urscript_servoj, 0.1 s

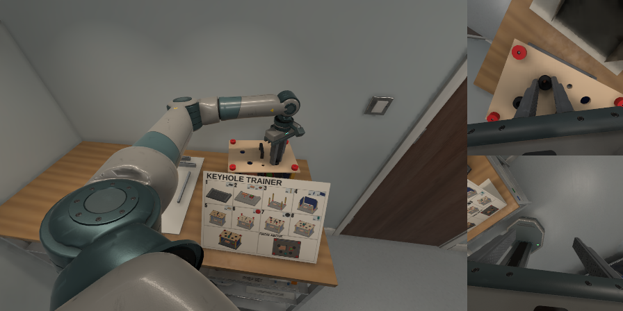R joints 130 47 -98 115 -56 98 -112, 465 -234 502, 0 0 -100, 0 -100 0, 128. L joints 75 52 -75 93 -99 93 -58, 634 365 188, 0 0 -100, -99 13 0, 28. Torso joints 834. Base. Head 47 41. Camera 111 62 718, 51 56 -66, 74 -68 0
servoj([2.2703, 0.8257, -1.7156, 2.0106, -0.9859, 1.7052, -1.9497]) # right
rq_move(0) # right
servoj([1.3041, 0.9049, -1.3039, 1.6293, -1.7334, 1.6278, -1.0089]) # left
rq_move(199) # left
set_torso([0.834])
set_base([0.000, 0.000, 0.0000])
set_head([0.8279, 0.7155])

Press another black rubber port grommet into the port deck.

servoj([2.2670, 0.8213, -1.7172, 2.0020, -0.9879, 1.7061, -1.9545]) # right
servoj([1.2820, 0.9001, -1.3122, 1.6163, -1.7467, 1.6038, -1.0157]) # left
rq_move(255) # left
set_base([0.000, 0.000, -0.0005])
